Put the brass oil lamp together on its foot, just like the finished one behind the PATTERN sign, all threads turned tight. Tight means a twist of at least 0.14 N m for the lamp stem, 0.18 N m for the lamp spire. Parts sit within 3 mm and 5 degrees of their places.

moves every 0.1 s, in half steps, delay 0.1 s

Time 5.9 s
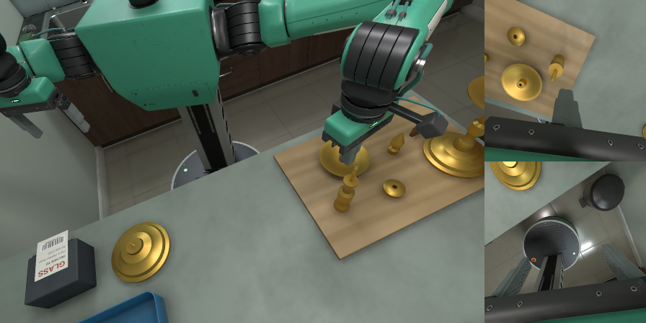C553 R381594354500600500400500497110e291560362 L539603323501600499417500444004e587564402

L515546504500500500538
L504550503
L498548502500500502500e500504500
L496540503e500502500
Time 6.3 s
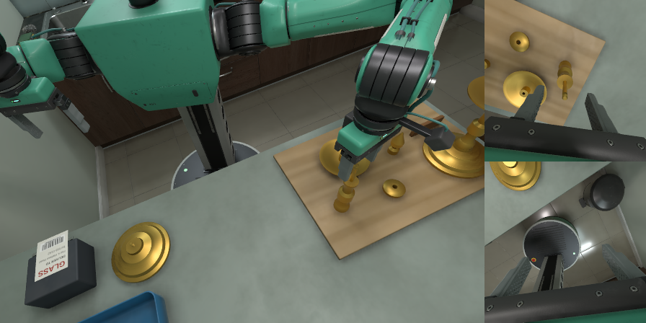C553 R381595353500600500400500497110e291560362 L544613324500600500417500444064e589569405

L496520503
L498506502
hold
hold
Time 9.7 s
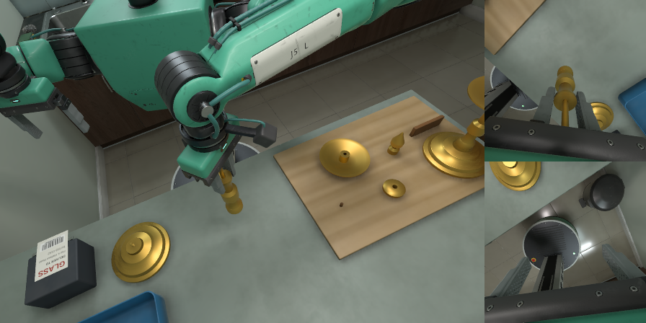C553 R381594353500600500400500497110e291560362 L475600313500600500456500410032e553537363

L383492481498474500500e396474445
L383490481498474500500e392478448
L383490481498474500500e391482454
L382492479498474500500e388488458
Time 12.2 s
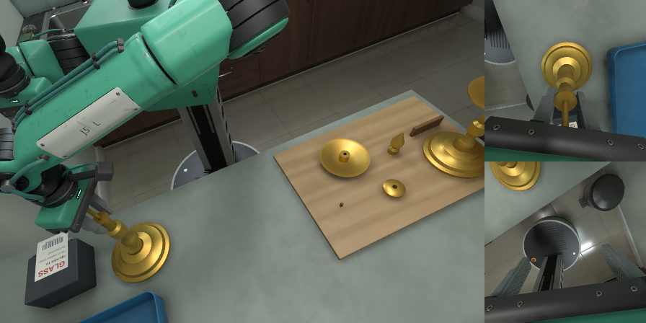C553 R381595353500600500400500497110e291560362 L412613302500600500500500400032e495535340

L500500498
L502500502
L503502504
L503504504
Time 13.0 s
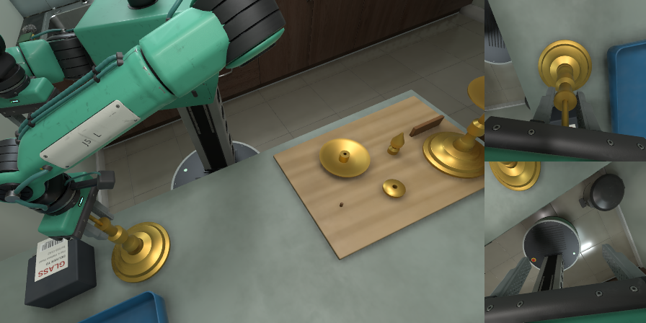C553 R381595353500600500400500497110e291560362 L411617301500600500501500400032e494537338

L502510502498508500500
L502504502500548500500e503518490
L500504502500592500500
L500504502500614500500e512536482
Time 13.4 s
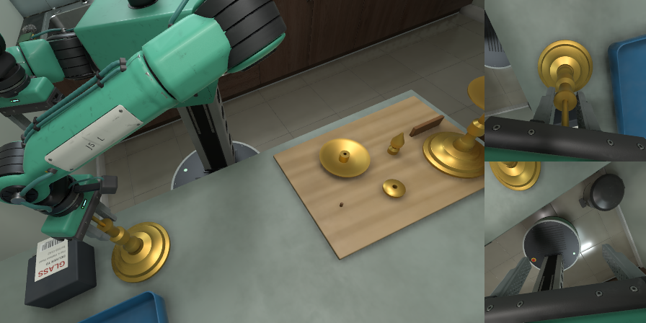C553 R381594354500600500400500497110e291560362 L411619301500600500494500400032e494539337

L500504502502620500500
L500504502502620500500e510538485
L500502502502620500500
L501502504502620500500e508536487
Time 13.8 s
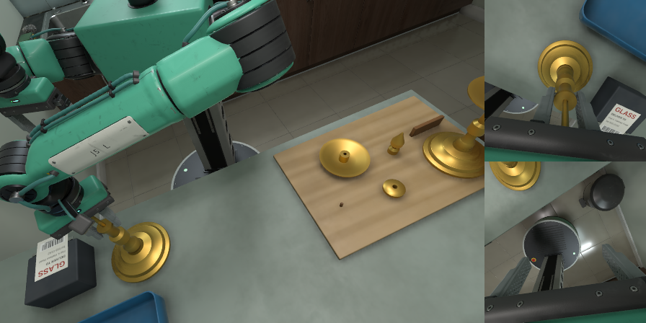C553 R381595354500600500400500497110e291560362 L411619301500600499417500445032e497545334

L501502504502618500500e506534487
L501502504502620498500e502532488
L501502504502620498500e500534488
L501502504502620498500e501532490
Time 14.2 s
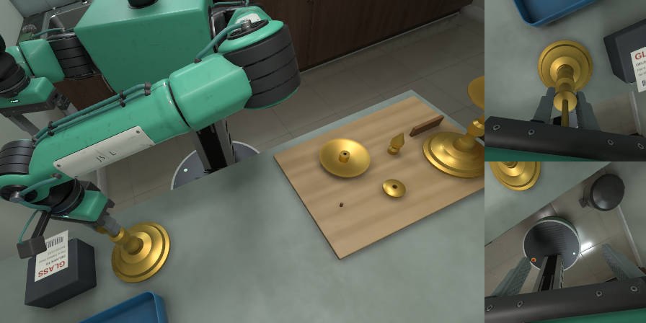C553 R381595353500600500400500497110e291560362 L411619301499600499404500529032e500552332

L500502502502620498500e499526492
L500502502500620498500
L500502502500620498500e499528492
L500502502500618498500e499524494
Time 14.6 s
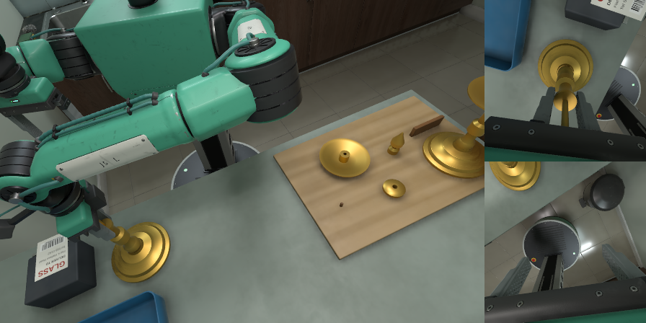C553 R381595354500600500400500497110e291560362 L411619301499600500461500592032e501557330

L500500502500618498500
L500500502500620500500e499522494
L500500502500620500500
L500500502500620500500e497520494
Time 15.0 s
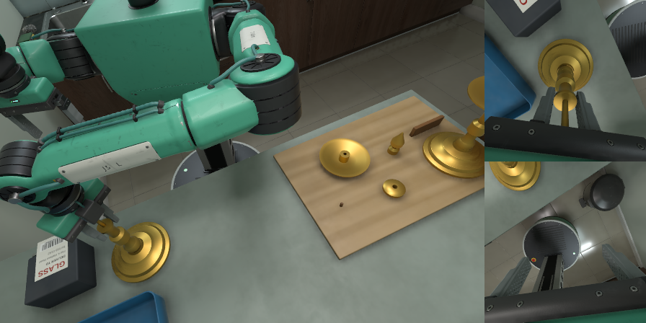C553 R381595353500600500400500497110e291560362 L412619301500600500545500589032e501562329

L500498502502620500500
L500498502502618498500e497518496
L498498502502618498500
L498498500500620498500e494514497
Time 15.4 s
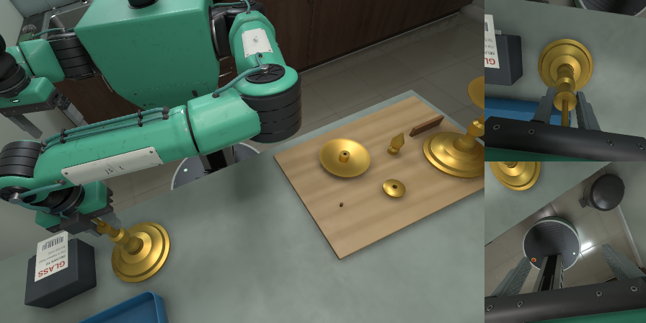C553 R381595353500600500400500497110e291560362 L412619301499600500597501523032e502566328

L498498500500620498500
L498496500500620498500e492510497
L498496500500612498500
L498496500500570498500
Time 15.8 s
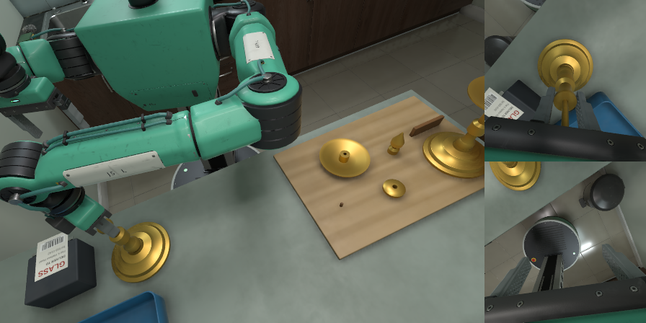C553 R381595354500600500400500497110e291560362 L412619301499600500580501439032e501569328

hold
L498496500498506500500
hold
hold
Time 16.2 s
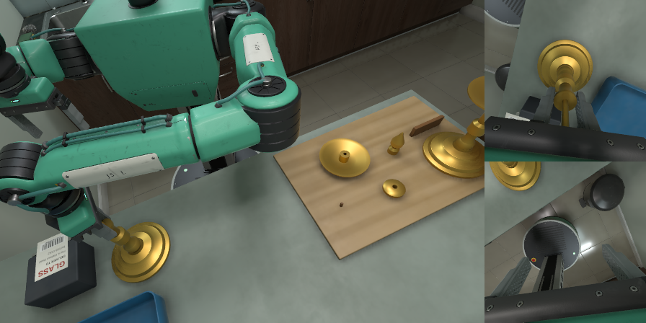C553 R381595353500600500400500497110e291560362 L412619301500600501557501418032e501570327

L498500500498500500514
hold
hold
hold
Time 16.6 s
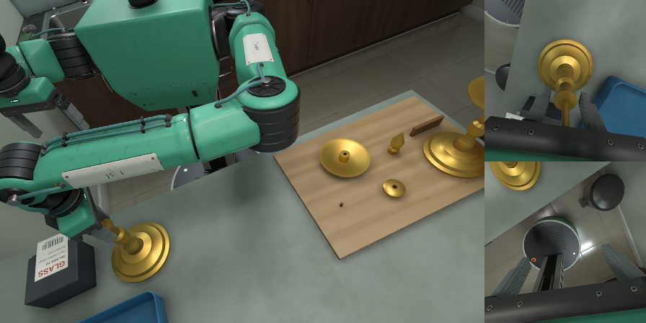C553 R381595353500600500400500497110e291560362 L411619301500600501557501418046e501570327

L503498504498492500500
L503498504498452500500e500490502
L503498504500408500500
L502498502500388502500
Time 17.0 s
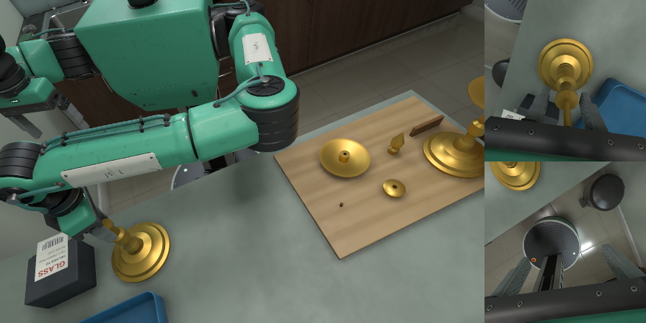C553 R381595353500600500400500497110e291560362 L411619301500600500568500427046e501569327

L502498502500384502500e500488502
L504498501500382500500
L504496501498382500500
L503498504498384500500e496486503
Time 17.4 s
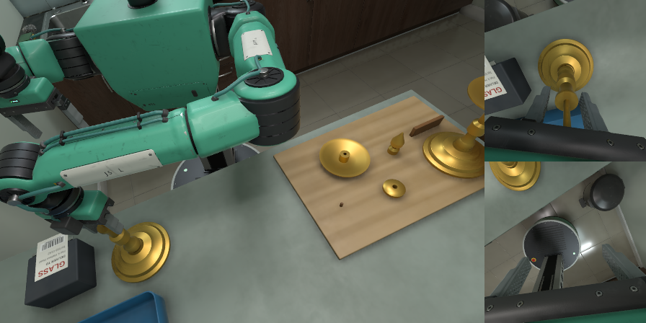C553 R381595353500600500400500497110e291560362 L411619301500600500600500503046e501566328

L503498504500384500500
L503498504500384500500e499482504
L502498502500382500500
L502498502500384500500e497482504
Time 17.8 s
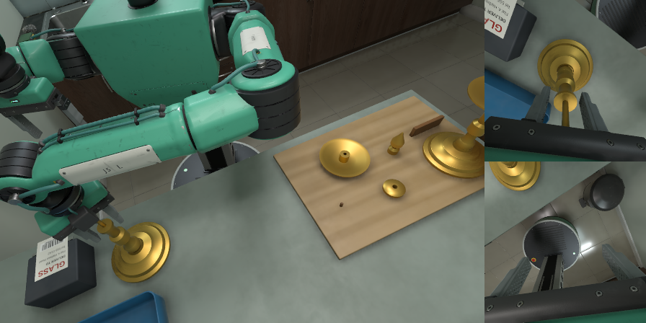C553 R381595353500600500400500497110e291560362 L411619301500600500563500578046e501563329

L502498502498384500500
L504498501498384500500e501480506
L503498504500384502500
L504498501500382502500e497482504
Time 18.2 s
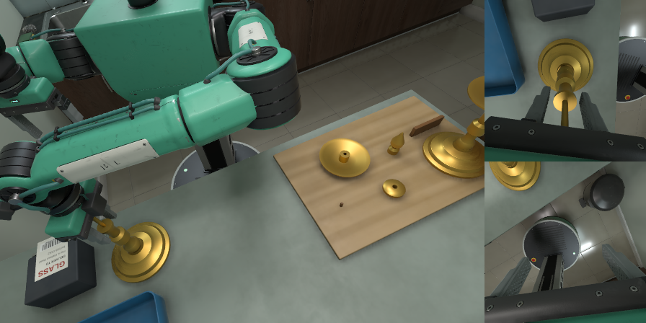C553 R381595353500600500400500497110e291560362 L412619301500600500482500598046e501558330

L502498502500382500500
L502498502498384500500e493476507
L503498504498384500500
L504498503500384500500e493478507
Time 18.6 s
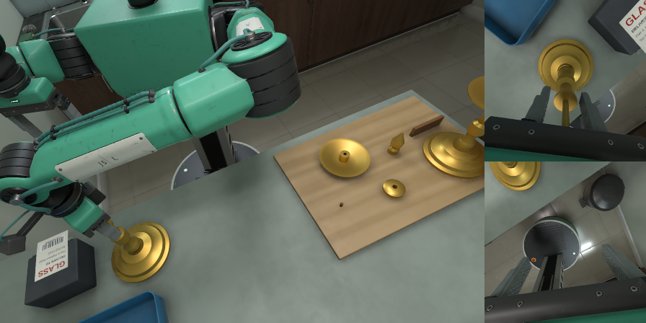C553 R381595353500600501400500497110e291560362 L412619301500600500413500550046e500553331

L503498504500384502500
L502498502498384502500e491472509
L502498502500392500460
L502496502500432500460
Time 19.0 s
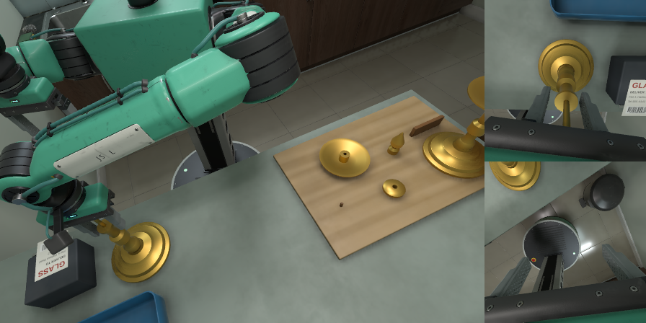C553 R381595353500600501400500497110e291560362 L412619301500600500406500466046e499548333

L504498503500474500468
hold
L504498503500508500500
L504498503500550500500e503512496
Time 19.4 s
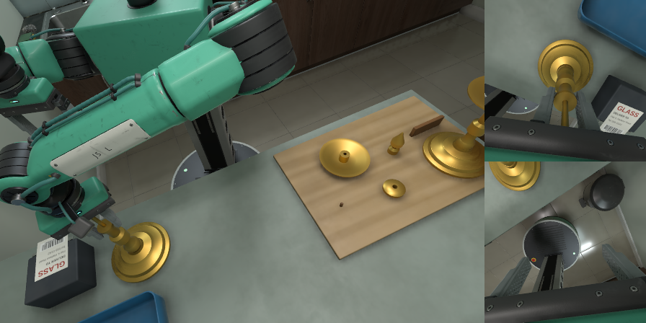C553 R381595353500600501400500497110e291560362 L412619301500600500421500439031e498546334

L504498503500596500500
L504498503500618500500e509532489
L504498503500622500500
L504498503502624500500e507532489
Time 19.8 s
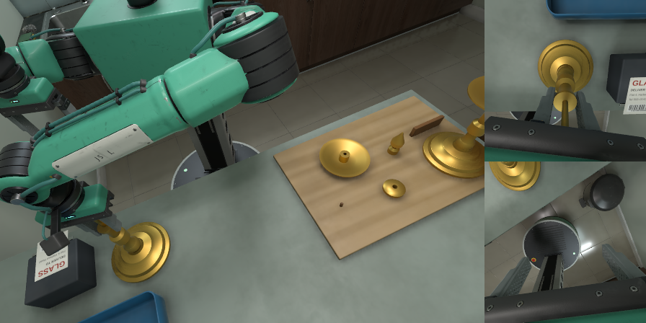C553 R381595353500600501400500497110e291560362 L411619301500600500400500491031e499549333

L504498503502624500500
L504498503500624500500e503528492
L504498503500622500500
L504496503500622498500e505526493
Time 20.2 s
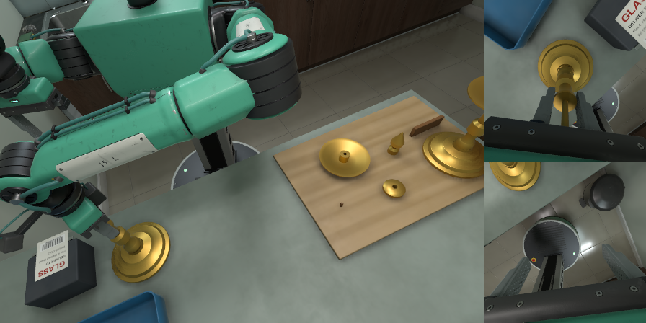C553 R381595353500600501400500497110e291560362 L411619301500600500431500572031e501555331

L504496503500624498500
L504496503500622498500e501524494
L504496503500622498500
L504496503500622498500e501520496
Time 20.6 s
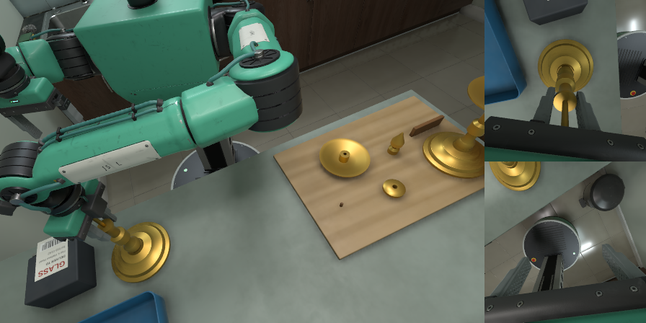C553 R381595353500600500400500497110e291560362 L411619301499600500501500600031e501560329

L504496503500624498500
L504496501500622498500e497516496
L504496501500624498500
L504496501500622498500e497516496
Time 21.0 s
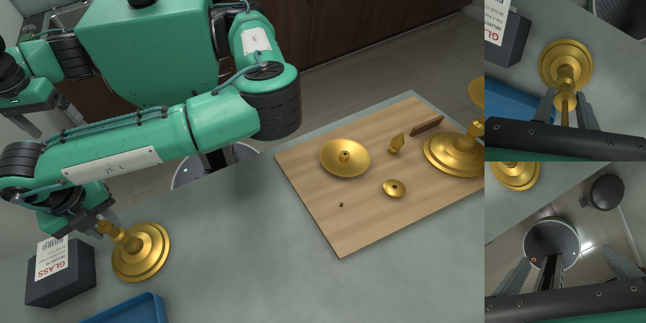C553 R381595353500600500400500497110e291560362 L412620301499600500585501553031e502564328

L504496501500620498500
L504496501500618498500e496514497
L504496501500620498500
L504496501499620496500e492510497
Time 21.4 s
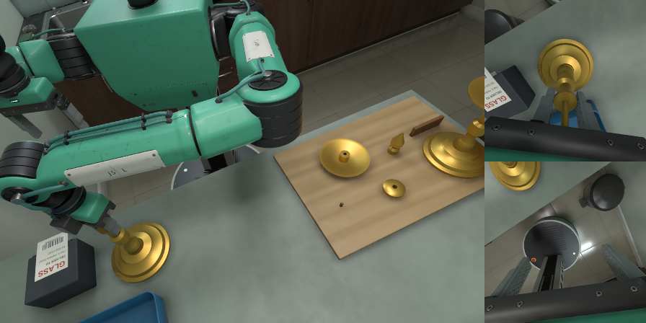C553 R381595353500600500400500497110e291560362 L412620301499600500594501467031e502568328

L502496502499612496500
L502496502500572498500
hold
hold
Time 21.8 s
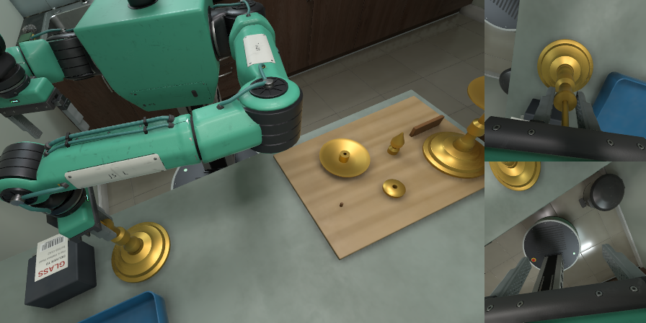C553 R381595353500600500400500497110e291560362 L412620301499600500547501412031e502571327

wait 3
L502494502
hold
hold
L501494504498500498514
hold
hold
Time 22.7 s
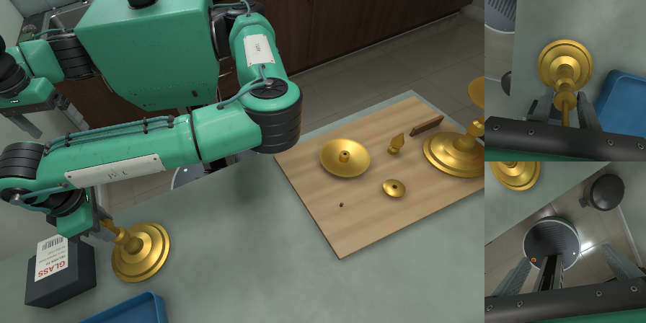C553 R381595353500600501400500497110e291560362 L412619302500600500545500411045e502571327

L502498502
L504500501500474500500
L502500502500428502500e502492502
L502498502500392502500
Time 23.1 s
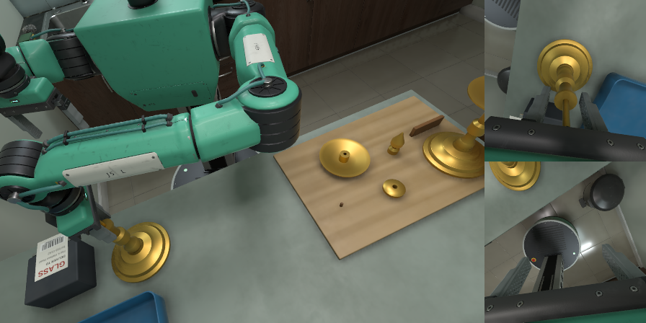C553 R381595353500600500400500497110e291560362 L412619302500600500558500418045e501570327

L502496502500382500500e498486502
L503498504500380500500
L502498502498380500500e496486503
L502500502498380500500
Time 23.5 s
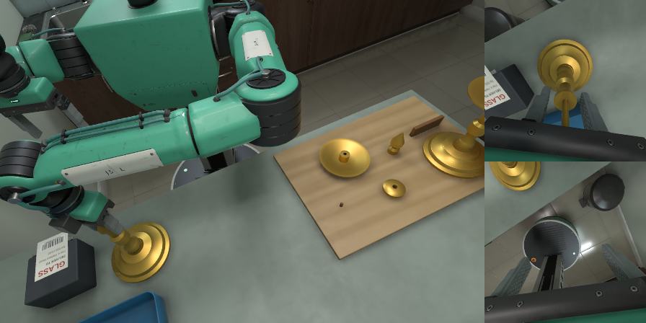C553 R381595353500600500400500497110e291560362 L412619302500600500600500491045e502567328

L502498502500380500500e496484503
L503498504500380502500
L502498502498380502500e499480504
L502498502500380500500
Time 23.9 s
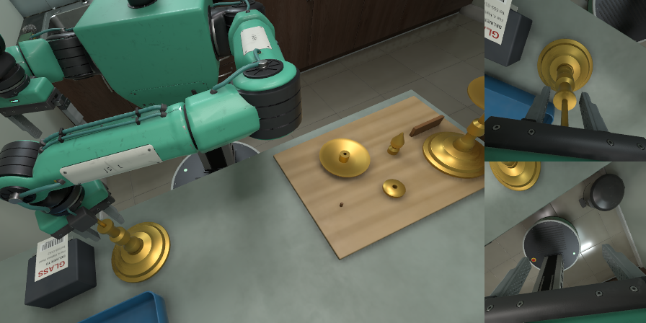C553 R381595353500600500400500497110e291560362 L412619302500600500569500572045e502563329

L502498502500380500500
L502498502500380500500e497482504
L503498504500380500500
L503498504500380500500
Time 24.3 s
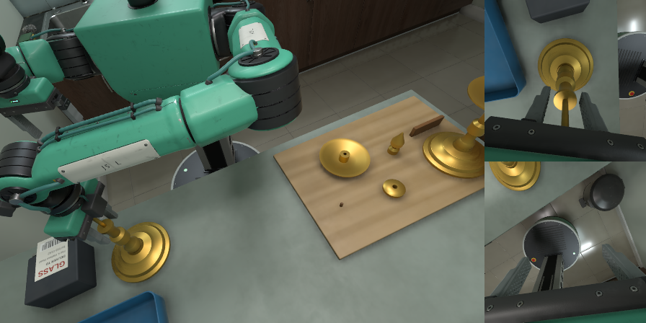C553 R381595353500600501400500497110e291560362 L412619301500600500499500600045e501559330

L502498502498380500500e495482505
L502498502498380502500e495474507
L502498502498380502500
L503498504500380500500e493474509
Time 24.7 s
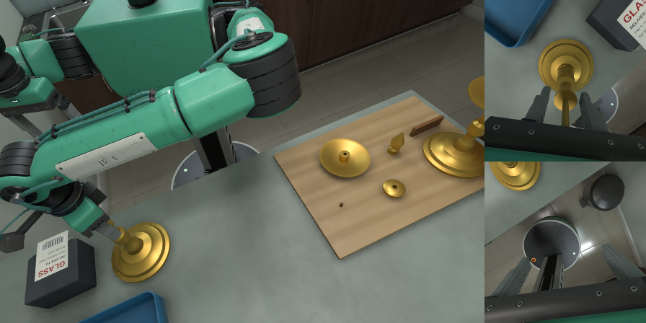C553 R381595353500600500400500497110e291560362 L412619301500600500415500553045e500554331

L502498502500380500500
L500496502500380500500
L502498502498380502500e491474509
L504498501498406500460
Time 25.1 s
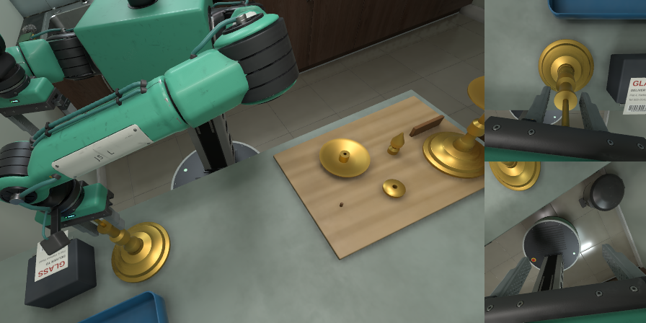C553 R381595353500600500400500497110e291560362 L412619302500600500405500468045e499549333

L503498504500454500460
L501498504500488502461
hold
L503498504500528500500
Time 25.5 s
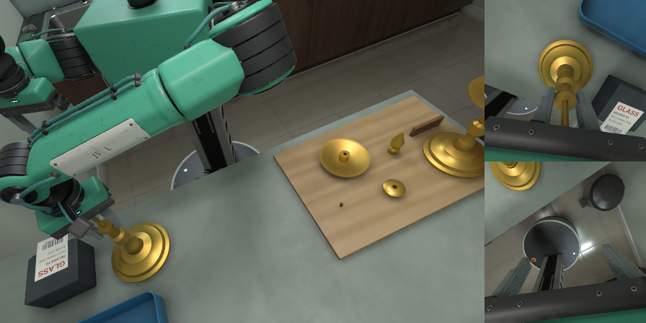C553 R381595353500600501400500497110e291560362 L412619301500600500420500440032e498546334

L503498504500576500500e505522491
L503498504500610500500
L503498504502620500500e509532489
L503498504502622500500
